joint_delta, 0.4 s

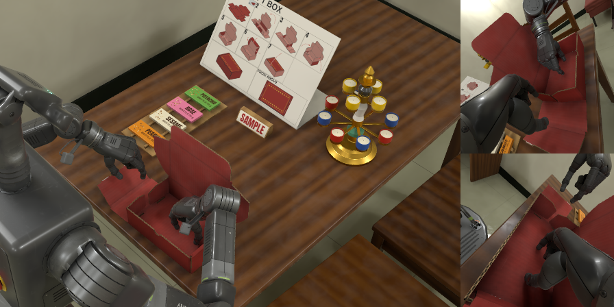R joints 35 20 -45 94 64 -79 -49, 402 -23 18, 1 -2 -100, -7 100 -2, 37, tips 16 10 124, 15 81 125, 7 44 74, -10 41 66, -22 39 60. L joints 3 41 -12 127 57 -62 -22, 378 167 98, 20 -15 -97, -57 78 -24, 31, tips 15 -15 124, 15 -78 125, 6 -44 74, -10 -41 66, -22 -40 59. Torso joints 287. Base. Camera -335 -858 1468, 51 48 -72, 72 -69 5

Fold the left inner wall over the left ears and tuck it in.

R500498490492486498503503t500500500i500507501m500500500r500500500l500500500 L415490616482585503624499t500500500i500500500m500501499r500500499l500500500 T499 B500500500
